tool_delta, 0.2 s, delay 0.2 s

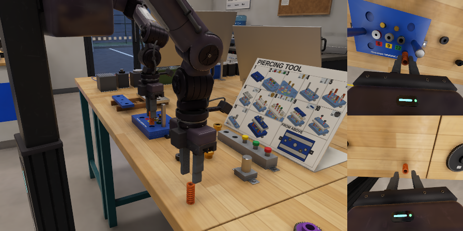R 38 325 536, 0 100 0, 55 0 -84, 34. L -84 322 950, 0 100 0, 55 0 -83, 18. Base. Camera 403, 0 33 94, 100 1 0

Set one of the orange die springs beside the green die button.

R500500500 L501499507500500500489 B500500500
